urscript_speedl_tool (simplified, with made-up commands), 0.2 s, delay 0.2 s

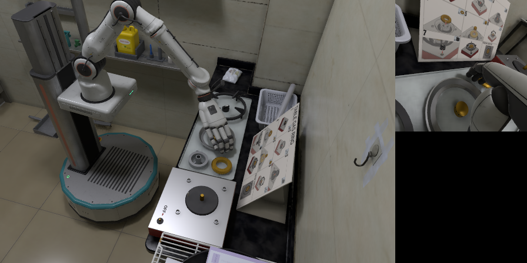R 130 1039 995, 10 99 3, 43 -2 -90, 136, tips 21 -42 160, 30 173 159, 5 174 160, -18 174 155, -41 170 127. Camera 1060, 2 71 70, 100 -3 0

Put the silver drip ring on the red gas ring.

speedl(in_tool([0.000, 0.000, 0.000, 0.00, 0.00, 0.00]), a=5)
rq_move(0)
set_thumb([0.001, 0.019, 0.013])
set_index([0.000, -0.021, 0.018])
set_middle([0.000, -0.019, 0.020])
set_ring([0.000, -0.015, 0.012])
set_little([0.004, -0.017, 0.015])
